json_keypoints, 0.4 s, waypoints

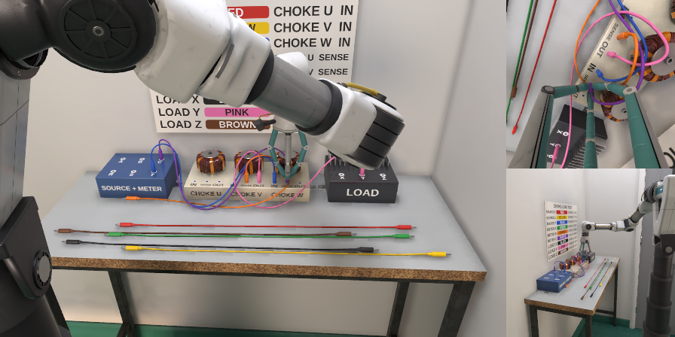R 510 -493 75, 6 -1 -100, 97 -21 7, 6, tips 0 -9 199, 9 5 200, -8 4 199. Base. Camera -383 -293 616, 86 -10 -50, -14 -99 -3
{"arm": {"points": [502.0, -491.3, 195.0, 497.2, -490.2, 74.4, 522.2, -495.7, 76.1], "thumb": [0.0, -8.8, 199.1], "index": [8.5, 5.1, 199.8], "middle": [-7.8, 4.4, 199.5]}, "base": [0.0, 0.0, 0.000]}

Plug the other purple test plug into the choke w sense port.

{"arm": {"points": [501.6, -491.1, 212.6, 494.4, -489.6, 91.8, 524.7, -496.2, 93.9], "thumb": [0.0, 7.7, 192.7], "index": [-13.5, -7.4, 189.4], "middle": [13.3, -7.6, 190.0]}, "base": [0.1, 0.0, 0.000]}
